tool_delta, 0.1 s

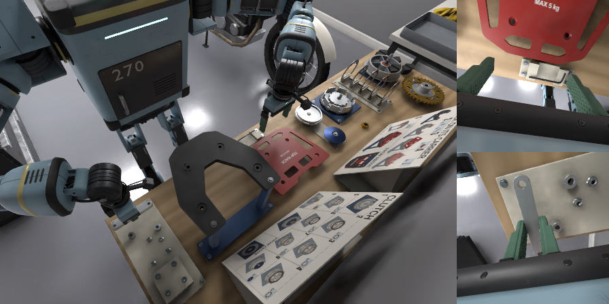R -260 714 256, 1 100 0, 63 0 -77, 19. L 196 641 584, 0 100 -1, -77 -1 -64, 110. Base. Camera 771, 4 82 57, 100 -5 0

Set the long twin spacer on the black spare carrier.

R504503444501500500481 L500500500 B500500500
